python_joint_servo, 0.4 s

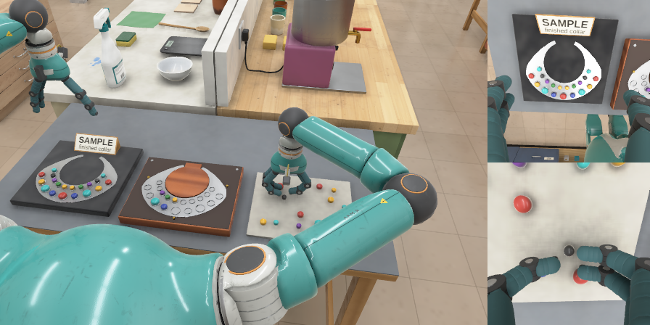R joints 100 83 -66 111 97 -88 -39, 486 -275 27, 0 1 -100, -3 100 1, 17, tips 0 -18 130, 12 16 131, -12 16 130. L joints 142 84 -87 92 -66 106 -50, 500 304 232, 0 0 -100, 0 -100 0, 126, tips 0 75 145, 12 -74 147, -12 -74 147. Torso joints 370. Base. Camera -206 -265 757, 73 11 -67, 15 -99 0
right.servo_j([1.754, 1.448, -1.152, 1.941, 1.688, -1.544, -0.689])
right.gripper.move(0.017)
right.move_thumb(0.000, -0.018, 0.130)
right.move_index(0.012, 0.016, 0.131)
right.move_middle(-0.012, 0.016, 0.130)
left.servo_j([2.473, 1.462, -1.526, 1.602, -1.145, 1.842, -0.866])
left.gripper.move(0.126)
left.move_thumb(0.000, 0.075, 0.145)
left.move_index(0.012, -0.074, 0.147)
left.move_middle(-0.012, -0.074, 0.147)
torso.move(0.370)
base.move(0.000, 0.000, 0.000)

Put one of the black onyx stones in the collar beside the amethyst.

right.servo_j([1.739, 1.441, -1.158, 1.940, 1.671, -1.530, -0.687])
right.move_thumb(0.000, -0.017, 0.130)
right.move_index(0.012, 0.017, 0.131)
left.servo_j([2.473, 1.461, -1.526, 1.601, -1.145, 1.842, -0.866])
